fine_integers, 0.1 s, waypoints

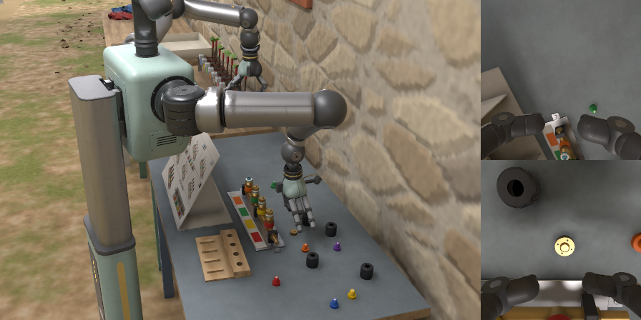R 453 -165 76, 5 0 -100, -13 -99 0, 32, tips 0 -26 129, 23 102 129, 0 24 130, -23 102 129. L 557 340 309, 1 -1 -100, 81 -58 1, 24, tips 0 22 129, 23 -102 129, 0 -20 130, -23 -102 129. Base. Camera -346 -1374 1006, 40 80 -45, 89 -45 0
45313,-16462,7553,-31337,2022,-782,3229,0,-2596,12919,2303,10223,12945,0,2403,13031,-2303,10207,12931,55723,34023,30948,27859,14324,52,2444,0,2211,12911,2303,-10222,12902,0,-2003,13008,-2303,-10224,12901,0,0,0

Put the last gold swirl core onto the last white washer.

45760,-16686,4553,-31328,-4457,-331,3224,0,-2545,12849,2303,10231,12937,0,2351,12995,-2303,10167,12968,55714,33990,30952,27906,14336,36,2361,0,2197,12834,2303,-10193,12932,0,-1987,13001,-2303,-10194,12931,-55,20,0
